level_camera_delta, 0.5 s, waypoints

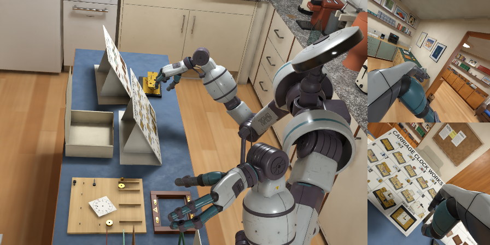R 77 1208 1964, -27 95 15, -94 -22 -27, 25, tips 21 27 154, 22 90 155, 8 54 93. L 107 787 776, -90 44 3, 9 11 99, 119, tips 21 14 152, 30 -130 154, 6 -130 154. Base. Camera 1396, 9 58 81, 99 -15 0

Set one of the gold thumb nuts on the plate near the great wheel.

R519484372505489510484t501514497i502484497m500500496 L500500500500500500500
